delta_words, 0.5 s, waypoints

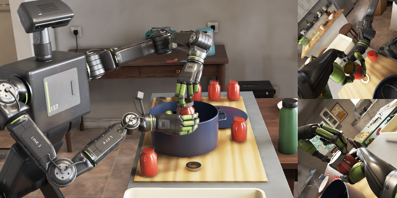R 114 610 1563, 70 9 71, 71 0 -70, 50, tips 15 13 124, 21 78 125, 4 78 125, -13 81 121, -27 83 109. L 102 549 1550, -3 100 3, 45 -2 89, 52, tips 14 -12 124, 23 -79 125, 6 -79 125, -10 -43 56, -22 -42 51. Base. Camera 1634, -2 33 94, 100 5 0

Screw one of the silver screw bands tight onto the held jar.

R up 1 tipaway 0 close 15t504537492i500482497m501487497r501493499l501497500 L left 1 tipaway 0 open 15t501507500i500493500m500491500r500503505l500502504 B500500500
